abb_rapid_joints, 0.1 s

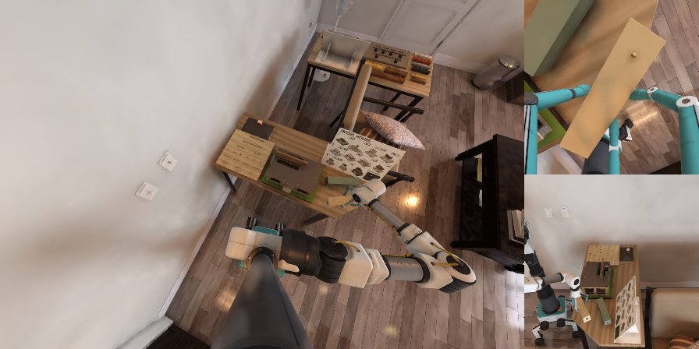R joints 40 88 -71 123 70 -65 -157, 364 -468 123, 0 -1 -100, -96 -29 0, 59, tips 0 -42 199, 26 20 198, -26 20 198. Torso joints 509. Base. Camera 28 -2 1212, 35 8 -93, 20 -98 -1
MoveAbsJ [40.0,88.2,-71.4,123.3,69.5,-65.2,-157.4], vmax, fine, tool0;
g_MoveTo 59.2;
Set_thumb [0.0,-42.1,199.2];
Set_index [26.3,20.1,198.0];
Set_middle [-26.2,19.7,198.1];
Set_torso [509.3];
Set_base [0.0,0.0,0.0];

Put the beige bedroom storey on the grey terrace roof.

MoveAbsJ [42.3,87.5,-68.6,126.6,71.2,-70.3,-141.9], vmax, fine, tool0;
g_MoveTo 44.3;
Set_thumb [0.0,-28.0,197.6];
Set_index [22.3,9.1,197.0];
Set_middle [-23.2,9.8,197.2];
Set_base [0.0,-0.2,0.0];
